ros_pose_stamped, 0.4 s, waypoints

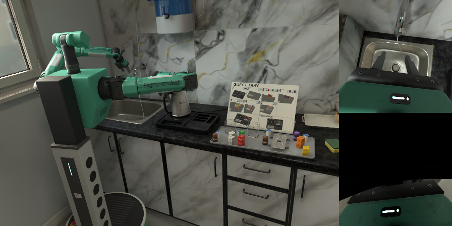R 503 -406 160, 21 -31 -93, -84 -54 0, 29. L 750 31 332, 58 -1 -81, -22 -96 -14, 56. Base. Camera -1145 -949 804, 87 29 -39, 28 -96 -10
right_pose: {position: {x: 0.5029, y: -0.4055, z: 0.1598}, orientation: {x: 0.862, y: -0.469, z: 0.169, w: 0.090}}
right_gripper: {position: 0.0293}
left_pose: {position: {x: 0.7503, y: 0.0310, z: 0.3322}, orientation: {x: -0.944, y: 0.128, z: -0.303, w: 0.035}}
left_gripper: {position: 0.0564}
base: {forward: 0.0000, left: 0.0000, turn_left: 0.000}

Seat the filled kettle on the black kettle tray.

right_pose: {position: {x: 0.5032, y: -0.4071, z: 0.1547}, orientation: {x: 0.863, y: -0.469, z: 0.165, w: 0.088}}
right_gripper: {position: 0.0522}
left_pose: {position: {x: 0.7503, y: 0.0310, z: 0.3327}, orientation: {x: -0.944, y: 0.128, z: -0.303, w: 0.035}}
